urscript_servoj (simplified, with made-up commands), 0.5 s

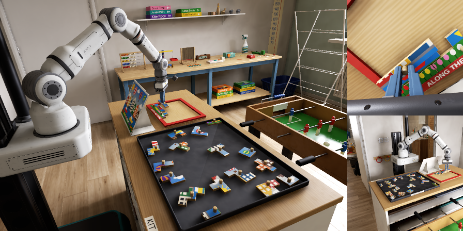R joints -32 54 82 0 44 66, 594 332 61, -1 0 -100, -57 -82 0, 10. Torso joints 552. Base. Camera 235 -860 536, 30 85 -42, 93 -36 -5
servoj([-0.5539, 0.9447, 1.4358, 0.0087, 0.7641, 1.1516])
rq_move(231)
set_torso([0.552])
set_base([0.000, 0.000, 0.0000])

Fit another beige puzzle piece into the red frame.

servoj([-0.5537, 0.9678, 1.4304, 0.0088, 0.7459, 1.1515])
rq_move(254)
